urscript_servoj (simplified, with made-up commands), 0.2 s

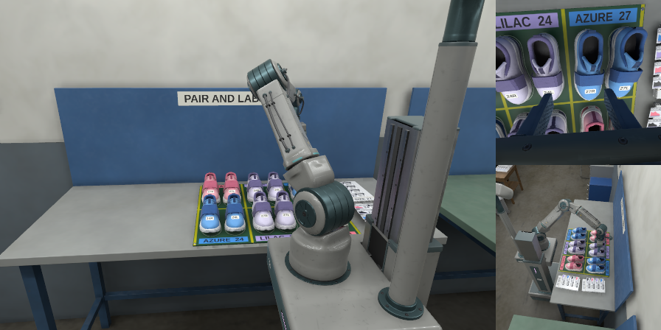R joints 61 41 -53 86 30 67 -29, 5 -560 197, -7 -1 -100, -100 -3 7, 64. Torso joints 488. Base. Camera 304 646 585, -9 -94 -34, -100 9 1
servoj([1.0609, 0.7186, -0.9208, 1.4958, 0.5267, 1.1780, -0.4978])
rq_move(106)
set_torso([0.488])
set_base([0.000, 0.000, 0.0000])

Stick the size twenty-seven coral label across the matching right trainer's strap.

servoj([1.1388, 0.7047, -0.9664, 1.4470, 0.4974, 1.2269, -0.5880])
set_base([0.000, 0.000, 0.0001])
